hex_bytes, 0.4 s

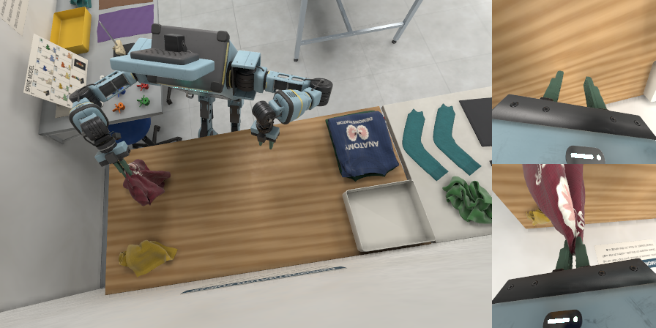R -561 922 289, 25 77 -59, 92 0 39, 8. L 1 1036 443, 3 98 -20, 90 -11 -42, 40. Base. Camera 1270, -8 94 32, 100 9 0

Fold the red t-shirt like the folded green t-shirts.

5219894CC769586735F43800800800800800800A36800800800
